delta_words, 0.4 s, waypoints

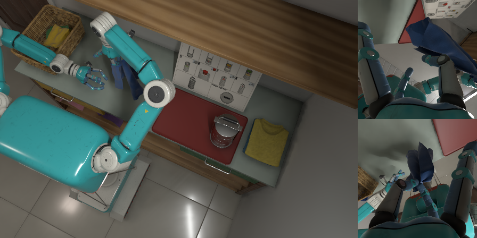R -253 946 602, 0 100 0, -17 0 -99, 0, tips 0 -6 122, 95 0 109, 0 7 122, -95 0 109. L -365 1141 602, 90 31 -30, 39 -26 88, 30, tips 0 21 123, 96 0 108, 0 -22 123, -96 0 109. Base. Camera 1330, 0 94 34, 100 0 0

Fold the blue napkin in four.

R right 0t500503498i501500498m500495498r499500498 L right 15 down 3 away 2 tipnear 1 cw 1 tipleft 1i500500500m500499500r500500500
